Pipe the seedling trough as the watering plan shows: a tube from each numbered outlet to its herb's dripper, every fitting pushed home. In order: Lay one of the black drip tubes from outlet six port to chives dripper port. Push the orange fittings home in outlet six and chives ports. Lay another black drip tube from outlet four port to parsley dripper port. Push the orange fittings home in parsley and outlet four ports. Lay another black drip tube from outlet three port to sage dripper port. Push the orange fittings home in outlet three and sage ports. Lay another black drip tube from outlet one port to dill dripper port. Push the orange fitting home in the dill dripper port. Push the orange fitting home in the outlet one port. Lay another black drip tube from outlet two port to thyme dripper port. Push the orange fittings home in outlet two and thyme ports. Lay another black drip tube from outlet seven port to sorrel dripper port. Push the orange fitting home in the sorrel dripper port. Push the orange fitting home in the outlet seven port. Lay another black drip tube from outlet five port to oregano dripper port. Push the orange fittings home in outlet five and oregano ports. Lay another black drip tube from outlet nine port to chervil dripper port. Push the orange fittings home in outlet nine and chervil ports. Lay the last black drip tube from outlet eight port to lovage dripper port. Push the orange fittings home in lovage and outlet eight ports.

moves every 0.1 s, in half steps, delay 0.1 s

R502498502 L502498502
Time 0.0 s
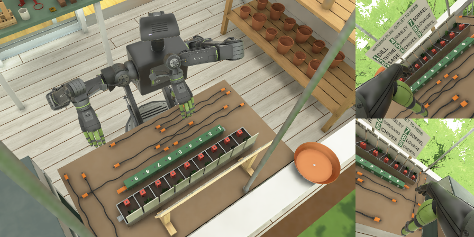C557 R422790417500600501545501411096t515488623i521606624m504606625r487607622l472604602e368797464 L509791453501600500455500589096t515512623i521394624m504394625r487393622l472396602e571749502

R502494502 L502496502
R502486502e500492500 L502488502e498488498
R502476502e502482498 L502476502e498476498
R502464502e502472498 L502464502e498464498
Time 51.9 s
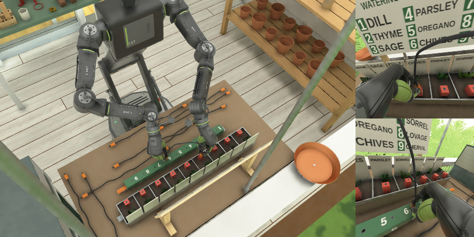C557 R495835409541590484481491402000t515536623i516557625m507545563r490542556l478542551e408771444 L536821409475590465419501559000t515462624i516441625m506455563r490457556l478459551e540769516

hold
R496526503 L497526505
R494534503 L497536507
R494534503 L497536507
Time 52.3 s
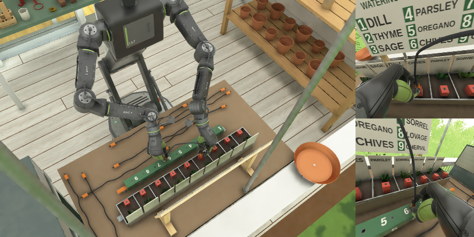C557 R495835409541590483481491402000t516536623i516557625m507545563r490542556l478542551e408771444 L536821409475590464419501559000t516462624i516441625m506455563r490457556l478459551e540770516

L496528503
hold
hold
hold
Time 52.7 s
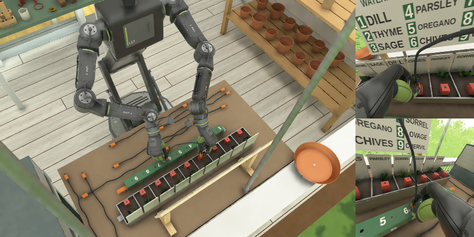C557 R495836409541590483480491402000t517537623i516558625m507545563r490542556l478542551e408772444 L536823409475590464419501559000t517461623i516441625m506455563r490457556l478459551e540771517

hold
hold
R498512502500500502500t502521492i504476490 L498512502502500502500t502478491i504523490
R500502502500500500500t500502499i500497499 L498502502500500500500t500498499i500502499
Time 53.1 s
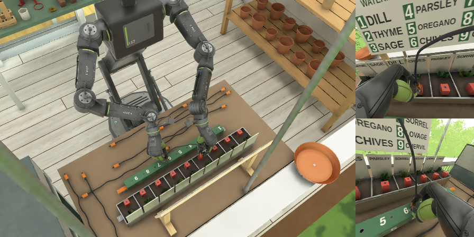C557 R495836409541590483481491402000t517537623i516558625m507545563r490542556l478542551e407772444 L536823409475590464419501559000t517461623i516441625m506455563r490457556l478459551e541771517

R500500502t500498500i500502500 L498500502t500502500i500498500
Rt500496500i500504500 Lt500503500i499496500
Rt500492500i500508499m500500502r500499502l500499501 Lt500510500i500491500m500500502r500501502l500501502
R497498505t499491501i499508500m500499505r500499504l500499502 L501498506t499511500i499491499m500501505r500502504l500501503
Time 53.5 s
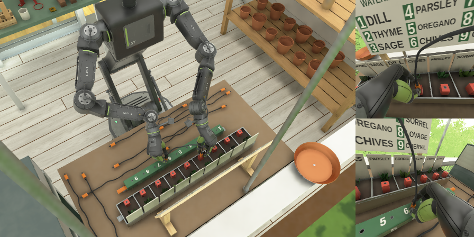C557 R495836408541590484481491402004t516534623i516561626m507545563r490542556l478542551e407772444 L536823409475590464419501559002t516464624i516438626m506455563r490457556l478459551e541771518

R489492506t499494501i499505500m500499504l501498505 L507492515i499496500m500501504r500501503l500501503
R477484508m499499507r500499506l501499503 L513482526t499503501m500501507r500501506l501501505
R472472513m499500506l501498505 L512454545m500500506
R471464520498500502500r500499505e473476495 L507428560i500502500l500500503e563464543
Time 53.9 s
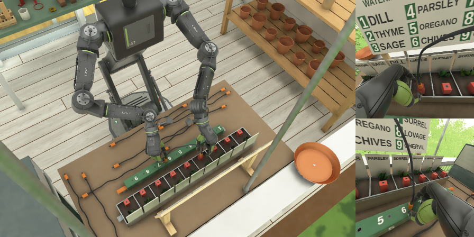C557 R492835409541590483480491402015t515526624i515568626m507543568r490541561l478540555e404771444 L537822411475590464419501559016t516475624i515431625m506457568r490459560l478460555e545770520

R478466522r500500502l500499504 L498416569502500500500m500500502r500500502l500500502e561454546
R487472521501498504500m500500502r500500502 L491416571m500500502r500500502l500500502
R491478520501498504500 L486414568504502497500m500500502
R491478518 L486414568
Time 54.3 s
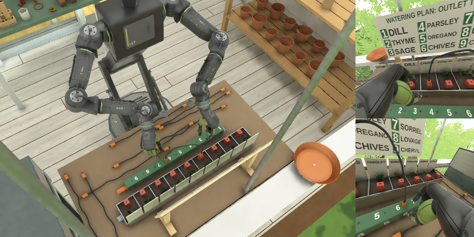C557 R487828414539590483481490402015t515526624i515568626m506543573r490540565l478539559e399766444 L537803427477591465419502559014t515474625i515432626m506457573r490459565l478460559e560760532

R489480518498498502500l501500500 L484416570r500501501e531454535
R487480519499498504500 L485418572504502499500
R485482519499498506500 L483424574506502497500
R479484518499496508500 L481438575507502495500
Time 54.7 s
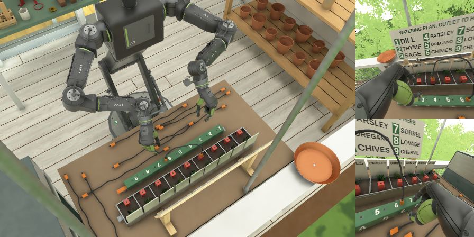C557 R485824417538591483483489402015t515526624i515568626m506543574r490540566l479539560e397765444 L535788441478591466420503559014t515474625i515433626m506457574r490460566l479460559e566753539

R469486520497492519500 L481462562514504487500
R459488520497488529500 L482484548521508480500
R450494517496486533500 L479500540524510477500
R444498518494486534500e484478501 L479508540524508475500e487470482
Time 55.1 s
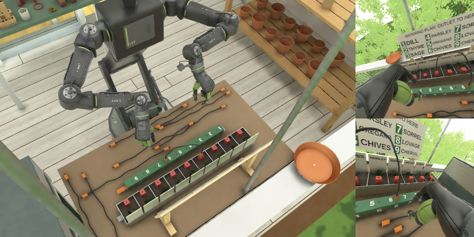C557 R478822421526595483490485402015t515526624i515568626m506543574r490540566l479539560e394762444 L531779455486596475422505562014t515474625i515433626m506457574r490460566l479460559e568746542

R444500516494486534500 L479512542524508475500
R446500518496486535500 L480512544524508475500
R446502518496486535500 L479518542524508475500
R446504518496486533500 L481522540524508475500
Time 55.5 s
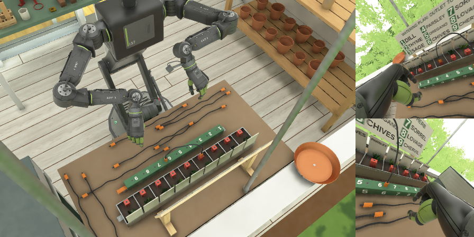C557 R465822424503598481505481402015t515526624i515568626m506543574r490540566l479539560e389758444 L528782464504600493427508568014t515474625i515433626m506457574r490460566l479460559e565741538

R450506515494486534500 L481534540524510475500e475472474
R456506514494486536500 L481544540524510475500e468460471
R460506515496486535500 L481554540522508476500e461460466
R460506515496486533500 L483564538524508475500e454472458
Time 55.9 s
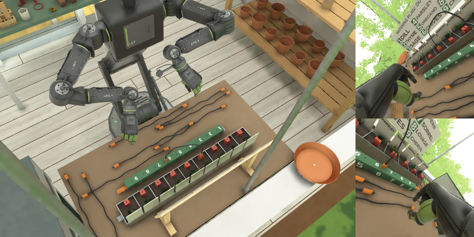C557 R452824427477594476523481405015t515526624i515568626m506543574r490540566l479539560e387756445 L524791474526596511434509575014t515474625i515433626m506457574r490460566l479460559e557733530

R460508515494486534500 L484570535524508475500e455500453
R460510515494486534500 L484568533522508476500e455524451
R462512515494486536500e511496496 L484570535522508478500e455536453
R460510515494486536500e509496496 L484570535524508477500
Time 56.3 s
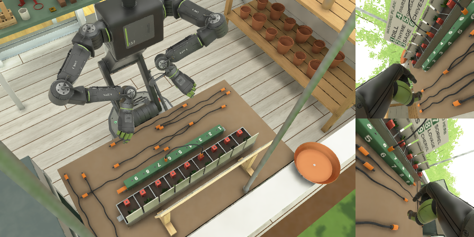C557 R443825429459586469536484408015t515526624i515568626m506543574r490540566l479539560e387756444 L522805481543587524440508579014t515474625i515433626m506457574r490460566l479460559e549734522

R460510515494486534500e508502499 L484570535524508475500
R460512515496486533500e510504498 L484570535522508476500e454570462
R462514513496488533500 L486572535522508476500
R468520512496488531500 L488572533520508478500e460584479
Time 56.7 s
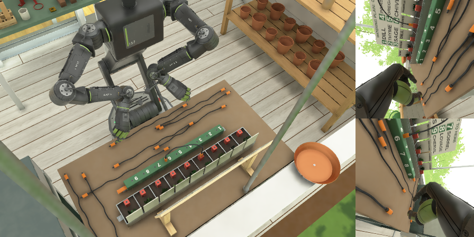C557 R433828432442572461549492413015t515526624i515568626m506543574r490540566l479539560e389755444 L519820489560572535446504584014t515474625i515433626m506457574r490460566l479460559e539746513

R479536510498492521500 L491568520512504486500e476578492
R491548506e511536502 L498562513e488566502
R497534505e499530504 L501538506e496536503
R498508502 Le500512502
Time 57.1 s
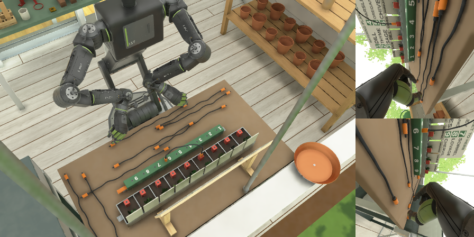C557 R428835433435561456555499417015t515526624i515568626m506543574r490540566l479539560e392760444 L518835493568561540448502586014t515474625i515433626m506457574r490460566l479460559e533762511

hold
hold
R505516505498496500500 L495514497500496500500
R512536508498494500500e511530502 L491532494500494500500
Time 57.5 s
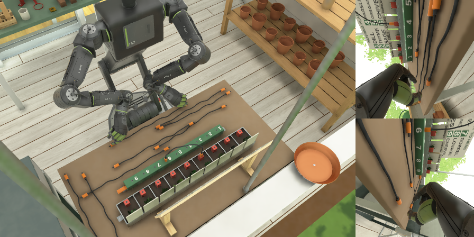C557 R428837433435562456555498417015t515526624i515568626m506543574r490540566l479539560e392763444 L517837493568562540448502586014t515474625i515433626m506457574r490460566l479460559e532765511

R512540508500494500500e505538507 L489534494500494500500e484536501
R507532507 L493524497500496500500e491532504
R503524506500498500500 L496518501e497524505
R503516504 L500514502
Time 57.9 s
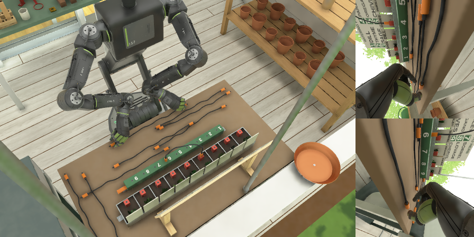C557 R430845434436561453558498419015t515526624i515568626m506543574r490540566l479539560e394769445 L515844492566561543445502583014t515474625i515433626m506457574r490460566l479460559e530772511

R501512504 L503512504
R500512502e491516506 L501512504
R500506502e491512506 Le501512504
hold
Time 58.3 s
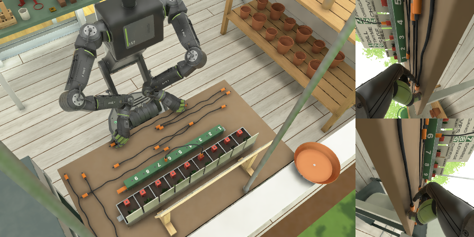C557 R430848434436561453558498419015t514526624i515568625m506543574r490540566l479539560e394772446 L515847492566561543445502583014t515474625i515433626m506457574r490460566l479460559e530774512

Ri500499500
hold
Rt502501501 L500500502
Ri500498500 L500502502
Rt503501501 L500502502
